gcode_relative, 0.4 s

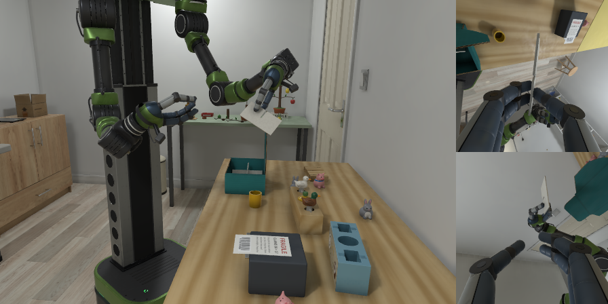R 581 -216 331, 44 87 25, -55 47 -69, 22, tips 0 -20 145, 12 19 147, -12 19 147. L 672 -32 314, -2 -62 -78, 54 -67 52, 0, tips 0 8 144, 12 -6 146, -12 -6 146. Base. Camera 1280 -813 423, -66 71 -24, 73 68 1

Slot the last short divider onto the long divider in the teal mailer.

T1 G91 G1 X0.0 Y-0.3 Z0.0 A0.0 B0.0 C0.0 S21.9
T2 G91 G1 X-34.9 Y-69.6 Z32.9 A-7.5 B3.1 C-5.8 S0.0
